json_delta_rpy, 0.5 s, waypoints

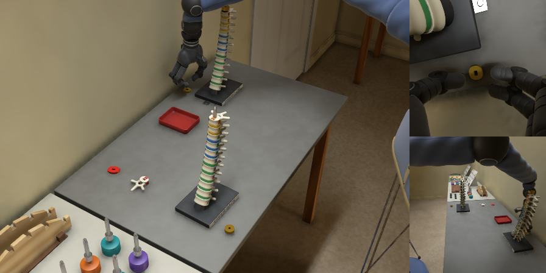R 847 -661 52, 7 -7 -100, 68 73 0, 34, tips 0 -29 159, 15 27 161, -15 27 160. Base. Camera 597 1093 1183, 8 -78 -62, -99 -11 0

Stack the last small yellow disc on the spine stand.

{"arm": {"position": {"x": 4.5, "y": -8.2, "z": -4.5}, "rotation": {"roll": -0.4, "pitch": -0.5, "yaw": -1.0}, "grip": 0.23, "thumb": {"thumb_x": 0.0, "thumb_y": -0.2, "thumb_z": 0.0}, "index": {"index_x": 0.0, "index_y": 0.1, "index_z": -0.1}, "middle": {"middle_x": 0.0, "middle_y": 0.1, "middle_z": -0.1}}}
